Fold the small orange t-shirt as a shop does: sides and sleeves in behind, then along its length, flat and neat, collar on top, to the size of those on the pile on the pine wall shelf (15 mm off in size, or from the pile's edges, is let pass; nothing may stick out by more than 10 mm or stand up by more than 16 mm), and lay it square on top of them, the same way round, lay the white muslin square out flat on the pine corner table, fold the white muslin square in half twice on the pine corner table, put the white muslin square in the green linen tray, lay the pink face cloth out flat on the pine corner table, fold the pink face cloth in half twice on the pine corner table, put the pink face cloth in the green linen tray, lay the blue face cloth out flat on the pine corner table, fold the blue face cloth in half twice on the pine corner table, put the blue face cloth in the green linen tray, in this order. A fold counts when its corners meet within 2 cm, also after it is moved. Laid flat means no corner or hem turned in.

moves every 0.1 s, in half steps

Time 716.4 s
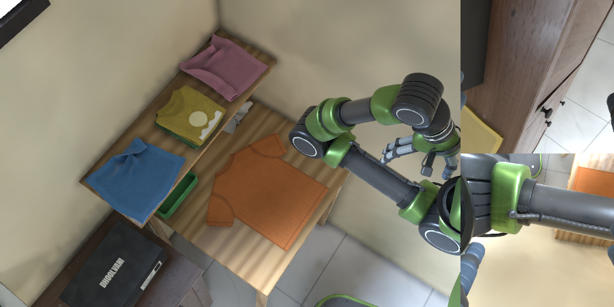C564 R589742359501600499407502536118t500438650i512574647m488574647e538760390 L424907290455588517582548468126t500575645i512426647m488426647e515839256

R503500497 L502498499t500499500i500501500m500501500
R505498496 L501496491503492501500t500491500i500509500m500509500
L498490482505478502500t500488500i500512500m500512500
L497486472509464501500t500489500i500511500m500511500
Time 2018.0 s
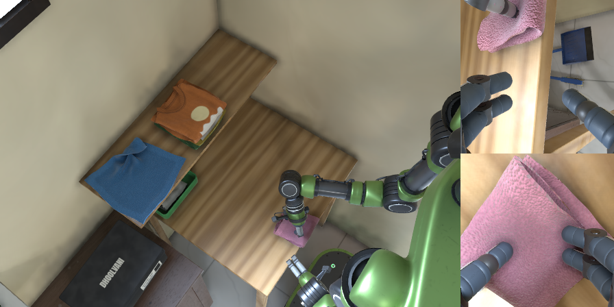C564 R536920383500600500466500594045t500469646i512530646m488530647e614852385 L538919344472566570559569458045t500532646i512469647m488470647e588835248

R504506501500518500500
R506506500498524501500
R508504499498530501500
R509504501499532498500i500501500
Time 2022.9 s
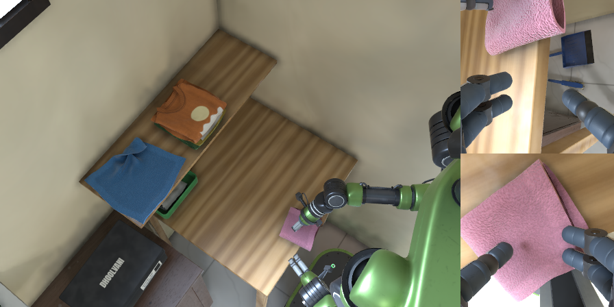C564 R546913383489599510578502563045t500469646i512531646m488530646e651848381 L540920346473565571558570459045t500532646i512469647m488470647e585835246

R508500499513458513500 L509502508503502501500
R508500497515456512500 L508502506503502501500
R508500499514456510500 L510504505
R508500499514458510500 L508504506502502499500
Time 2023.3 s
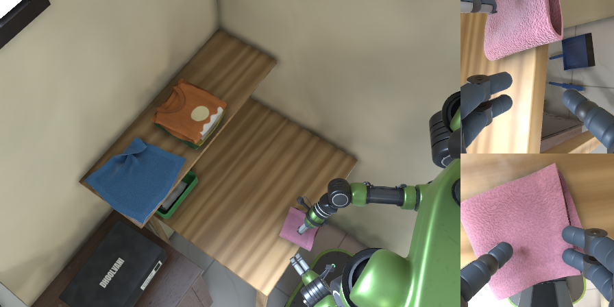C564 R547913382480597513561501579045t500469646i512531646m488530646e653847380 L541920347473563573557571459045t500532646i512469647m488470647e583835245

R508498499514458510500 L511504507502502499500
R508500499515458512500 L509504508502502499500
R510500499515458512500 L511504507502502499500
R510500499513458513500 L508502506504502501500
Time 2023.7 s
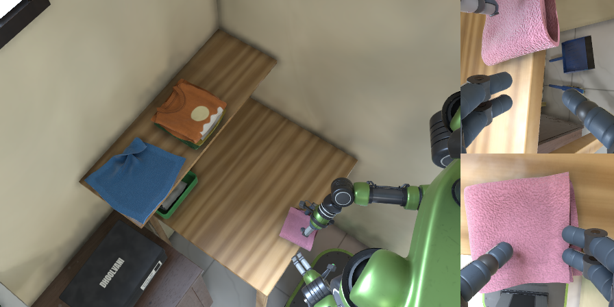C564 R548913382471594516542498591045t500469646i512531646m488530646e656846379 L543921348474563574557571459045t500532646i512469647m488470647e580835244

R510500499512458511500 L508502506
R508500499514458510500 L508502506502502499500
R508500499514456510500 L508504506502502499500
R508500499515456512500 L508502506502504499500
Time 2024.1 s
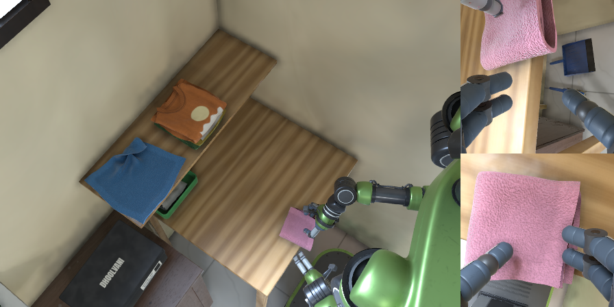C564 R549913382462591515520493598045t500469646i512531646m488530646e657845377 L544921349475562575557572460045t500532646i512469647m488470647e578835243

R508500499515458512500 L508502506
R508500499515458512500 L506502506503502501500
R508500499514458510500 L506502506503502501500
R509500501514458510500 L506502506
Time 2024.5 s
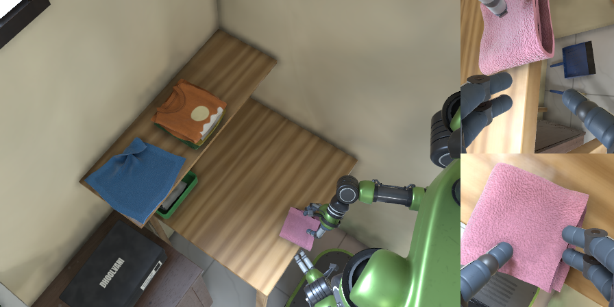C564 R550913382453588512498485599045t500469646i512531646m488530646e659844375 L545921350476561576556573460045t500532646i512469647m488470647e576835243

R509500501512458511500 L506502506502502499500
R509500501513458513500 L506504506502502499500
R509500501515458512500 L506504504502502499500
R508500499515456512500 L506502504502502499500
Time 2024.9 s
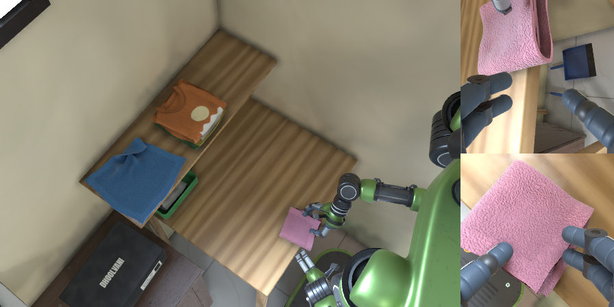C564 R551913382446584506476477595045t500469646i512531646m488530646e659844373 L546922350477560577556573460045t500532646i512469647m488470647e574836243

R508500499514456510500 L506502506502502499500
R508500499514458510500 L506502506
R509500501514458510500 L504502507503502501500
R509500501514458510500 L504502507504502501500
